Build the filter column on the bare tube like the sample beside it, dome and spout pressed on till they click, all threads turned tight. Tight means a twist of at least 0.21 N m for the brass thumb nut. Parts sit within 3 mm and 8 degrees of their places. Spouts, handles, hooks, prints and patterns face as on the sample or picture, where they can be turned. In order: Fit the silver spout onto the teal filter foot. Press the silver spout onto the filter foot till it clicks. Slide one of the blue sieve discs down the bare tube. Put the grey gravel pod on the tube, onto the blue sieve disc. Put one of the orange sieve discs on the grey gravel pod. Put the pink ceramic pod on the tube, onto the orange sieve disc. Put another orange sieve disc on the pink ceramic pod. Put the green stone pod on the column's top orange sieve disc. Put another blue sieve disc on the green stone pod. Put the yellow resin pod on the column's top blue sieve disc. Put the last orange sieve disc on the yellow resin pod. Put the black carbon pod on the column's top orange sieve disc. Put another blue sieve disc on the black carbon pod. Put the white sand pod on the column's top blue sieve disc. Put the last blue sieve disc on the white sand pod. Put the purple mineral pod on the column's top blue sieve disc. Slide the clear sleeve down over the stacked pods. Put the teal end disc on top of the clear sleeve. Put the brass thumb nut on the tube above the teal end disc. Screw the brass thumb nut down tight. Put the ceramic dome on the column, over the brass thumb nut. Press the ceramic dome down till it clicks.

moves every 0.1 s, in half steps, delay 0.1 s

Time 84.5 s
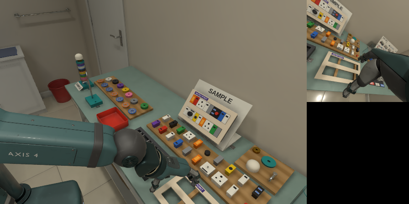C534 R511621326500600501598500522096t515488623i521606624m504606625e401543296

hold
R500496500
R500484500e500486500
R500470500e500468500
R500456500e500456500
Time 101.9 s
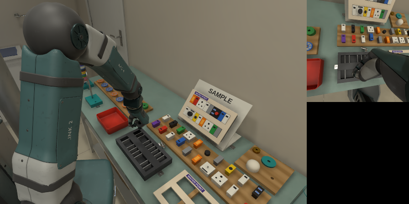C534 R473639408445581521583556500000t516539624i517551625m506544567e457519334

R500500500
R510504497t499495501i499505501m500500502
R518512492t499478503i498524503m500500504
R531520486501492496500t500464501i498540501m500500506
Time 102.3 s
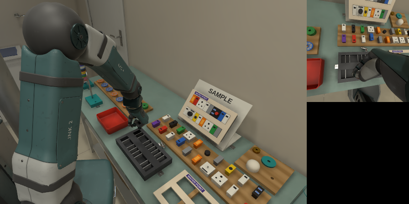C534 R474639408445581521583556499000t516538624i517551625m506544568e457519334

R543526482501480492500t500467499i499536498m500500502
R548526481502470490500i500522497m500500502
R542524484502466490500m500500502
R537522486500464489500
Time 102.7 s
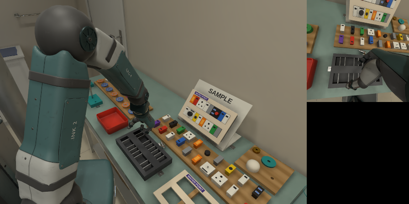C534 R481644404446583515584553510050t515503625i515591626m506544572e461520336

R535522487500464489500m500500501
R535522487500464489500
R533522487500464487500
R533522485500464487500
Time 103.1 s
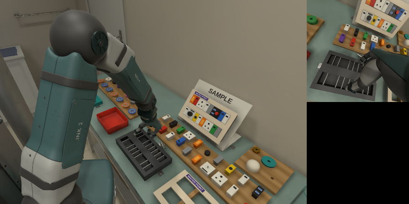C534 R489650401452588499582545535054t515499624i515594625m506544574e466523339

R536522484499466487500
R540522483498470489500
R543524482497476490500
R540524483498486493500
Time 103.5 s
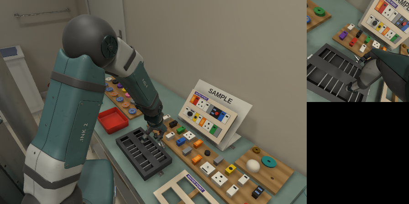C534 R497655397461591488575539553054t515499624i515594625m506544574e471525340

R533520485500498496500
R521512491501504498500
hold
hold
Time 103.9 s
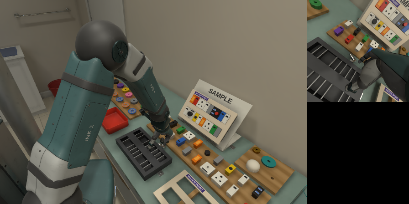C534 R503658394463592487575537554054t515499624i515594625m506544574e474527341

R501500498
hold
hold
R503510497
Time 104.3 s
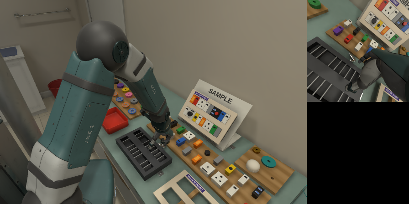C534 R503658394463592487575537554054t515499624i515594625m506544574e474527341

R504522495
R503532497
R503536499500502500500
R501534498
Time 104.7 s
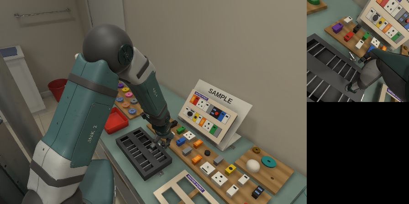C534 R504664394463592487575538554054t515499624i515594625m506544574e476530344

R500528500500500500500
R495516507500498500500
R491508514500496500500
R489502517500494500500
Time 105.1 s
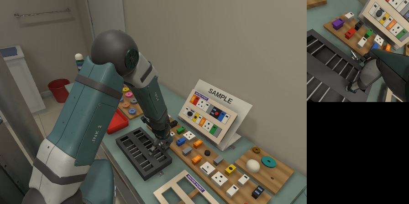C534 R503668395463592487575538554054t515499624i515594625m506544574e478533347

R488500521500494500500
R486498525500494500500
R484500526500494500500
R479500533500492500500
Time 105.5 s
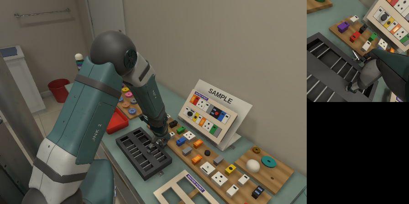C534 R501668399464592485573538557054t515499624i515594625m506544574e477534349

R475500540500490500500
R471500543500490500500
R469498544503490499500
R469500542503490499500
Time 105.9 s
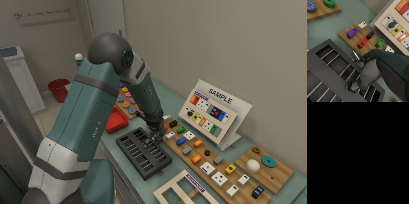C534 R496668407465592483568538562054t515499624i515594625m506544574e474535352

R469500542500488500500
R469500544500490500500
R469500542500490500500
R475500533500492500500
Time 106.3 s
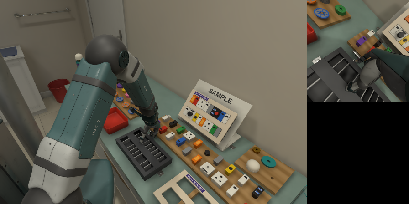C534 R490668416466592481564537568054t515499624i515594625m506544574e471537356

R482498525500494500500
R490498515
R496500505
hold
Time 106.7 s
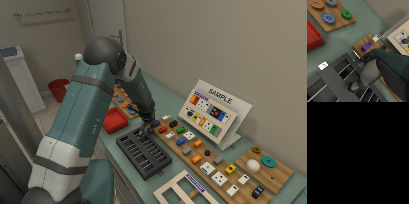C534 R487668420467592479561538570054t515499624i515594625m506544574e469539359

R498500499
R497500501
R495500509500498500500
R489500517500496500500
R481500527500494500500
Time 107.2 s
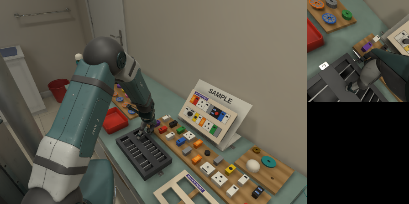C534 R486668421467592479561538570054t515499624i515594625m506544574e469539359

R477500534500492500500
R476502536500492500500i501501500
R476502536500494500500
R480500531500494500500
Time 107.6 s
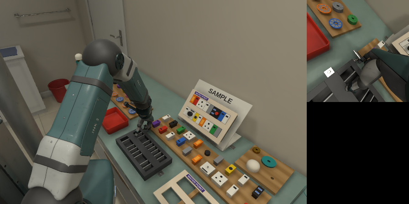C534 R482669428468592477557538573054t515499624i515593625m506544574e466543363

R484498526
R490500515
hold
hold
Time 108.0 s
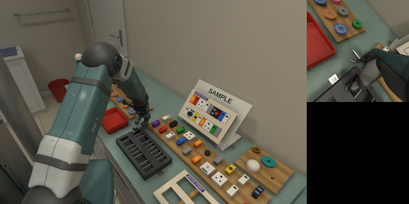C534 R479669432469592476555538574054t515499624i515594625m506544574e465544365

hold
hold
R501496496t500505501i500496501
R504492495t500508501i500493501m500500497
R503484497t500506500i499495500m500499500
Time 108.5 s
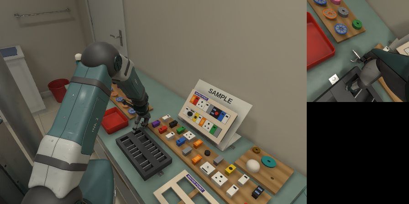C534 R479668432469592477555538574049t515503625i516591626m506544574e465543364

R501476498t500509500i500492500m500500501
R501472503504502500500t500509499i500491499
R502474507509506499500t500510500i500490500
R503480514513508499500t500510500i500489500
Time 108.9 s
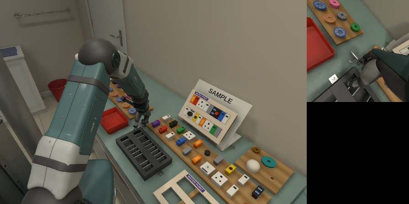C534 R480663432469593479556536575035t515512624i515582625m506544575e464541362

R504486518517510500500t500510500i500488500
R503492520520512499500t500509500i500492500
R503496520520512499500t500504500i500494500
R505500521519512501500t500503500i500496500
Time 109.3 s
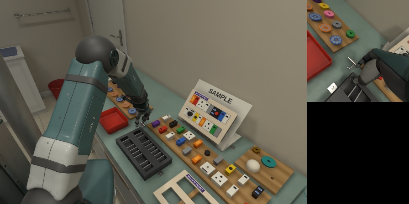C534 R480661437469595493562526574018t515523624i515570626m506544575e464539360

R505504521519512501500t500500499
R504506518519512501500t500505499i500493499m500500498
R504506518521510501500t500501500i500498499m500500499
R504510518521510501500t500505500i500495499m500500498
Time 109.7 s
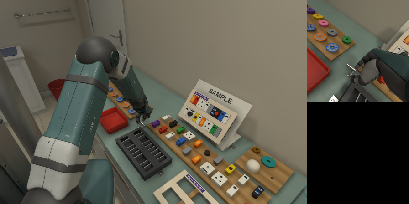C534 R481662442468595508568517571013t515526624i515564625m506544574e464539361

R504512518521510501500t500500501i500503500m500500501
R504514518519510501500
R504516517516508502500
R503520514515506501500
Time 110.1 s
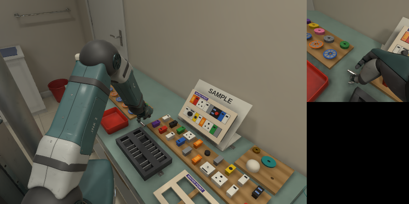C534 R482665447469592525573507568013t515527625i516566625m506544574e465543364

R503518510510504502500
R500512504
R502504501502502501500
hold
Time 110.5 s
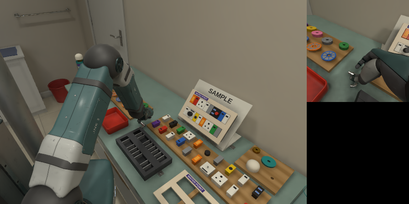C534 R482667448469590529575504566013t515527625i516566625m506544574e465546366

hold
R500508500498498499500
R500518500494496498500
R502522501
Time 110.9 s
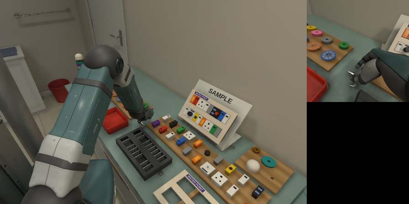C534 R483668448469591529574504567013t515527625i516566625m506544574e465546366

R502520501498498499500
R501516498
R500512500
R500506500
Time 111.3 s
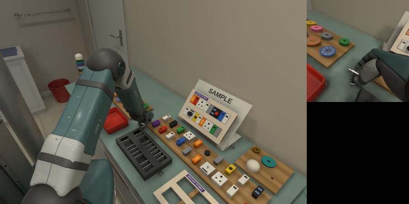C534 R483672448469591527573505568013t515527625i516566625m506544574e466549368

hold
Rt500507500i499497501
hold
Rt500507499i500496500
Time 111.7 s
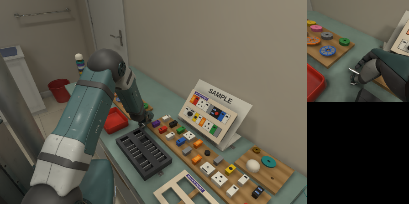C534 R483673448469591527573505568010t515530625i515566626m506544574e466550368

Rt500506500i501493500
Rt500505500i501493500
Rt500501499i500497499
Rt501506497i501493497m500500498
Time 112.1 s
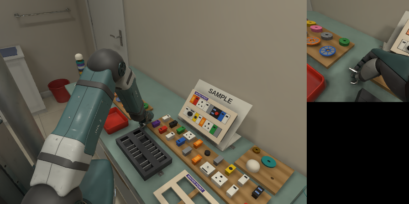C534 R483673448469591527574505568003t515534625i516562627m506544574e466549368

Rt501511495i502488495m500500497
Rt501511496i501489496m500500497
Rt501507498i501494498m500500497
Rt501505499i501496499m500500497
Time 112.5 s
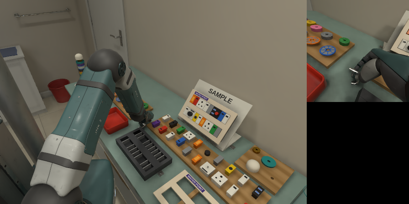C534 R483673448469591527573505568002t515534624i516560625m506544572e466550368

Rm500500497
Ri500496499m500500497
R500498500m500500497
R500494500
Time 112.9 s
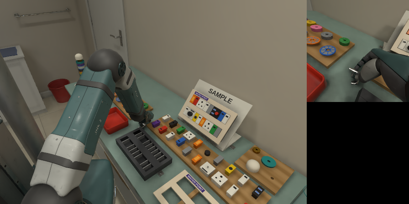C534 R483673448469591527573505568003t515534624i516561625m506544568e466550368

R500488500
R500480500
R500472500
R501468498
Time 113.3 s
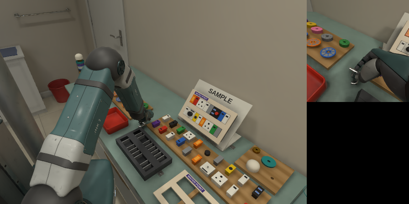C534 R483669448469591527574505568003t515534624i515561625m506544566e466547367

R501468498
R500480500
R500492500
hold
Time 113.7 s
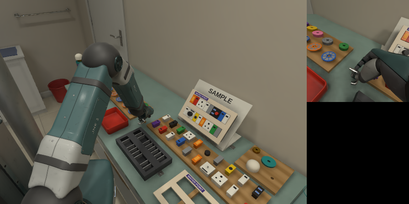C534 R483665448469591527574505568003t515534624i515561625m506544566e465544365

hold
R495490502500494496500
R490480505501488492500
R486476503502480484500
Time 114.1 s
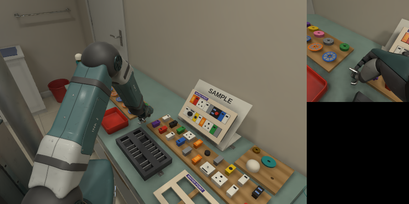C534 R482664448470592526572504570003t515534624i515561625m506544566e465544364

R487476501501474479500
R487476501501472475500
R485480499501470475500
R484482496503472474500
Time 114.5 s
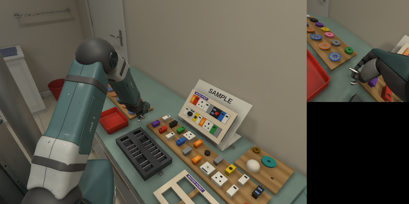C534 R480659449482596522555492583003t515534624i515561625m506544566e462540362

R486482497503472474500
R486484497502472473500
R486484497502472473500
R485484494502474473500
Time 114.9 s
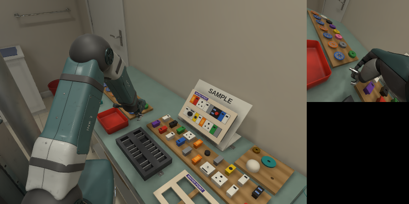C534 R478656448495598521537482591003t515534624i515561625m506544566e461538361

R485484494503474474500
R487486495502474471500
R487486495502474471500
R485486494502474471500
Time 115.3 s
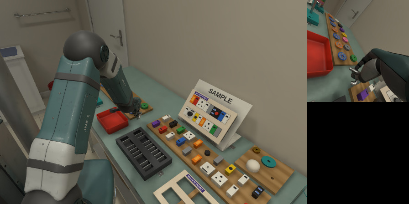C534 R476653447511597523515475596003t515534624i515561625m506544566e459536359

R483486494502474471500
R483484494502474471500
R485482494505476470500
R484482492505476470500
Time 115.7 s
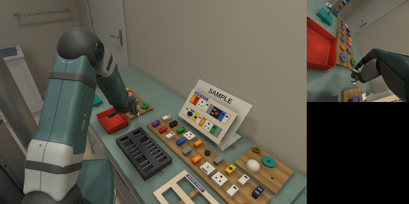C534 R473649446527592528492473596003t515534624i515561625m506544566e456534357

R482480491504476472500
R482478491501484481500
R484478492501490492500
hold
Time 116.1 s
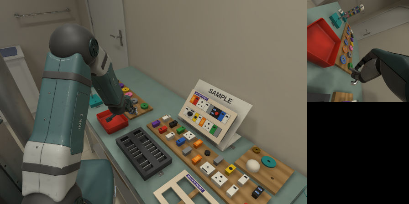C534 R470644445538586535473474593003t515534624i515561625m506544566e454530354

R496494499500498500500
hold
R500498500500500500500
B500500499
B498500495
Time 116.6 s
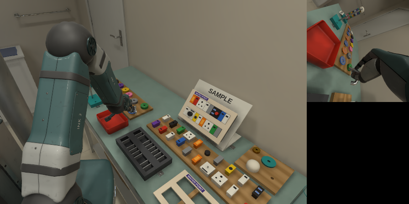C534 R470643444538586535473474593003t515534624i515561625m506544566e453530353

B495500485
B490500472
R501500498 B486501459
B483501448
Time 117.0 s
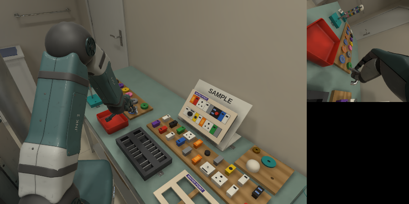C534 R473643443539586533477474594003t515534624i515561625m506544566e453530352

R501500498 B480501437
R503500499 B476502429
B473502420
B471503413
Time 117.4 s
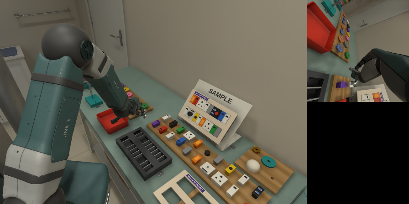C534 R485644436543586528489474596003t515534624i515561625m506544566e453530349

R501500498500500500500 B470503409
B469504407
B469504407
R500498500 B469504408
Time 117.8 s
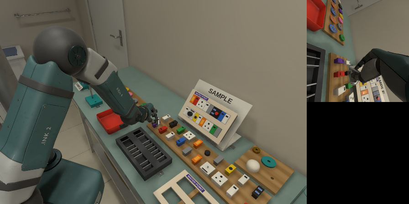C534 R503644420549586517512474596003t515534624i515561625m506544566e451530343

B470504414
B471504418
B472504425
R500500500 B475503433
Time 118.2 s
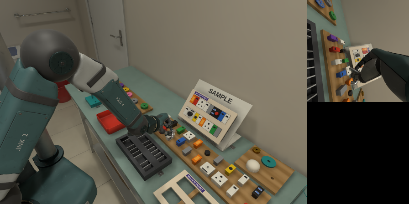C534 R517643399551586504535474590003t515534624i515561625m506544566e449530337

B478503443
R500500500 B482503452
R500500500 B485502462
B489502473
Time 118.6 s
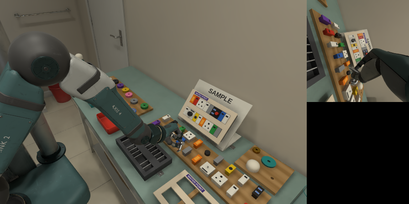C534 R525644381551586495552474582003t515534624i515561625m506544566e445530333

B493502484
R499500502
B494502507
B484502520
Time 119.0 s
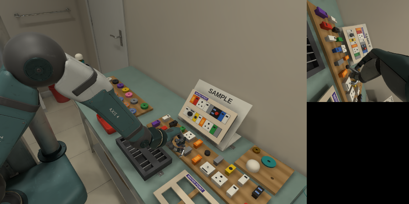C534 R525644378551586493555474580003t515534624i515561625m506544566e444530333

R497498503 B471501536
B461500554
R497498503 B452498567
B445497576
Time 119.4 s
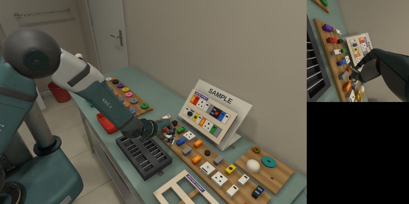C534 R514644395551586497549474583003t515534624i515561625m506544566e436530345

R497498501 B439496583
B436495587
R497498501500500500500 B435494588
B435494586
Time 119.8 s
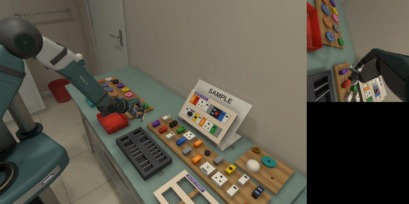C534 R472644442551586509528474593003t515534624i515561625m506544566e404530378

B438494580
B443495573
R501500498 B450495562
R503500497t499505499i501495499m500500499 B458496550
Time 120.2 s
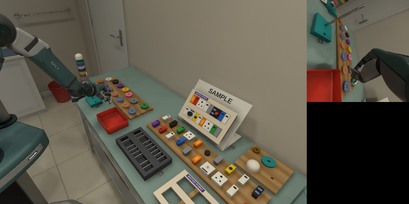C534 R430643472548586518509474596003t515534624i515561625m506544566e381530393

B469497537
R503500497 B480498522
hold
R505500498
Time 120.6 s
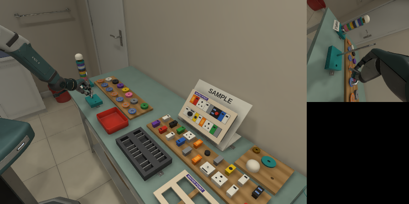C534 R401644486546586524497474597003t514534624i516561626m507544566e362530402

hold
hold
Rt501506498
hold
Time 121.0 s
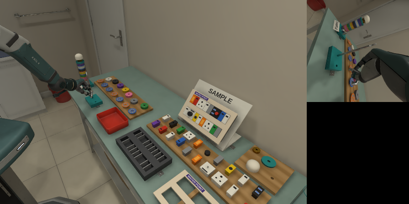C534 R402644486546586524498474597003t514534624i516561626m507544565e363530402

hold
R500508506500496496500 B500500500
R497514514498492489500
R497520518499486480500
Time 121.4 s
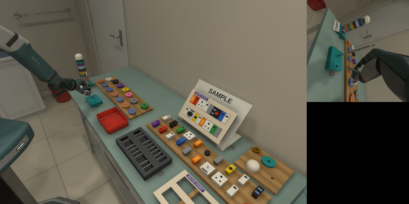C534 R402644486546585524497474597003t514535624i516561626m507544565e363530403

R497520518497482473500
R496520516496480471500
R495518513497480469500
R495518513499482470500
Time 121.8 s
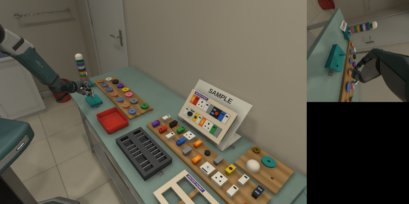C534 R402648490557577528481479596003t515535624i516561626m507544565e364535407

R496518511497482469500
R498518512497482469500
R498518512497482469500t502505499
R497520514497484469500
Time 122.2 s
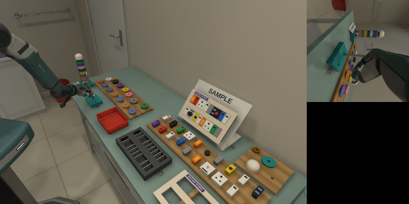C534 R402651493569564535465487593003t515535624i516561626m507544565e364539412

R497520514497484467500
R496522516497484467500
R496522518499486470500
R497524518498490478500
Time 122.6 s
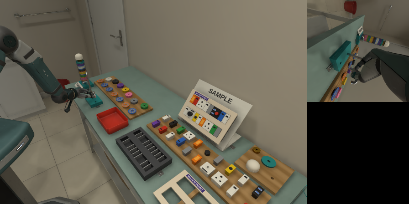C534 R402655496577548542452499588003t516534624i516561626m507544565e365545417

R500524517499494487500
R498520510500496494500
R499516504
R498510499
